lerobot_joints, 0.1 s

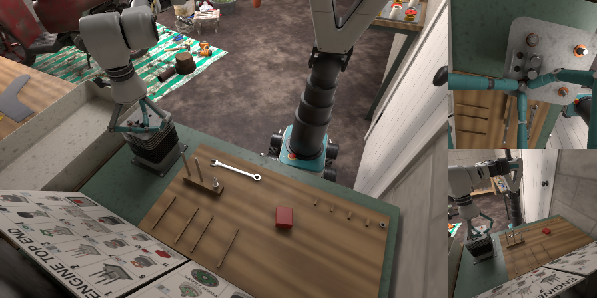R joints 77 73 -67 106 87 -98 -120, 535 -466 149, 1 0 -100, -88 48 -1, 15, tips 0 -13 165, 13 7 167, -12 7 167. Torso joints 315. Base. Camera 905 -74 662, -57 -25 -78, -32 94 -7
{"j1.pos": 77.4, "j2.pos": 72.8, "j3.pos": -67.4, "j4.pos": 105.7, "j5.pos": 86.7, "j6.pos": -97.8, "j7.pos": -119.7, "grip.pos": 9, "thumb_x.pos": 0.0, "thumb_y.pos": -13.2, "thumb_z.pos": 165.0, "index_x.pos": 12.6, "index_y.pos": 7.3, "index_z.pos": 166.8, "middle_x.pos": -12.3, "middle_y.pos": 6.6, "middle_z.pos": 166.5, "t1.pos": 314.7, "forward.pos": 0.0, "left.pos": 0.0, "turn_left.pos": 0.0}

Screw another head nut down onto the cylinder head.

{"j1.pos": 77.3, "j2.pos": 72.7, "j3.pos": -67.4, "j4.pos": 105.5, "j5.pos": 86.7, "j6.pos": -97.8, "j7.pos": -120.4, "grip.pos": 7, "thumb_x.pos": 0.0, "thumb_y.pos": -12.2, "thumb_z.pos": 168.0, "index_x.pos": 9.6, "index_y.pos": 5.8, "index_z.pos": 167.8, "middle_x.pos": -9.2, "middle_y.pos": 5.1, "middle_z.pos": 167.5, "t1.pos": 314.7, "forward.pos": 0.1, "left.pos": -0.1, "turn_left.pos": 0.0}
